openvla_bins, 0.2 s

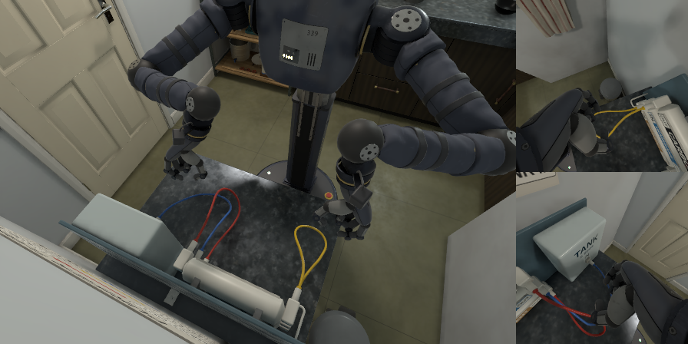R -178 22 718, 21 82 54, -94 3 33, 20, tips 17 22 106, 17 71 108, 6 44 74, -10 40 66, -22 40 59. L 151 125 586, -52 57 63, -83 -52 -21, 20, tips 17 -23 106, 17 -71 108, 6 -44 74, -10 -41 66, -21 -39 60. Base. Camera 855, -4 -56 -83

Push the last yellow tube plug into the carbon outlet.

done
